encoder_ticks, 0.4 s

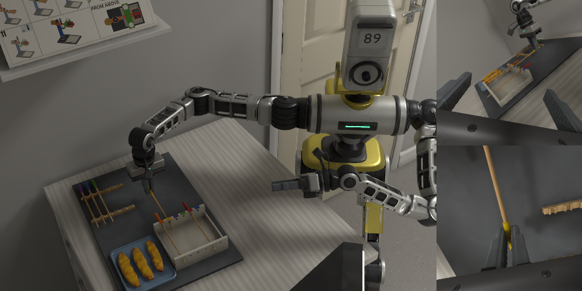R joints 96 106 -89 82 -93 97 -58, 237 -652 57, 0 -1 -100, 55 -83 0, 8. L joints 54 4 -69 112 -138 35 -24, 316 -245 166, 10 -99 -12, -77 -1 -64, 110. Torso joints 306. Base. Camera 1476 -255 1258, -77 -10 -63, -10 99 -4
3137,3256,1039,2979,990,3148,1387,8,2660,2089,1260,3320,478,2444,1769,110,306,0,0,2048

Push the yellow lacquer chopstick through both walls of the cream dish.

3116,3169,1043,3002,1011,3133,1499,0,2660,2089,1260,3320,478,2444,1769,110,306,0,0,2048
